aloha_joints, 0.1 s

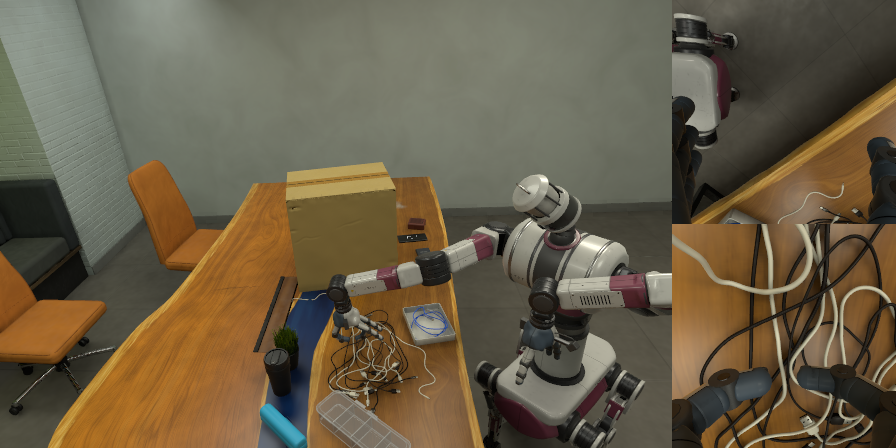R joints 118 -5 -66 61 -110 82 -11, 670 -442 809, -11 9 -99, -76 63 14, 17, tips 0 -18 128, 23 102 129, 0 17 130, -23 102 129. L joints 157 31 57 120 125 70 70, 482 120 967, -1 0 -100, 100 0 -1, 126, tips 0 76 145, 23 -74 147, 0 -74 147, -23 -74 147. Torso joints 106. Camera 1423 537 1915, -53 -71 -46, -77 63 -8
[2.748, 0.540, 0.998, 2.088, 2.174, 1.214, 1.225, 1.00, 0.000, 0.076, 0.145, 0.023, -0.074, 0.147, 0.000, -0.074, 0.147, -0.023, -0.074, 0.147, 2.060, -0.082, -1.152, 1.056, -1.928, 1.430, -0.199, 0.13, 0.000, -0.018, 0.128, 0.023, 0.102, 0.129, 0.000, 0.017, 0.130, -0.023, 0.102, 0.129, 0.106]

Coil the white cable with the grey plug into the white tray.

[2.749, 0.540, 0.998, 2.088, 2.174, 1.214, 1.225, 1.00, 0.000, 0.076, 0.145, 0.023, -0.074, 0.147, 0.000, -0.074, 0.147, -0.023, -0.074, 0.147, 2.030, -0.072, -1.139, 1.047, -1.914, 1.401, -0.203, 0.10, 0.000, -0.015, 0.127, 0.023, 0.101, 0.131, 0.000, 0.012, 0.128, -0.023, 0.101, 0.131, 0.106]
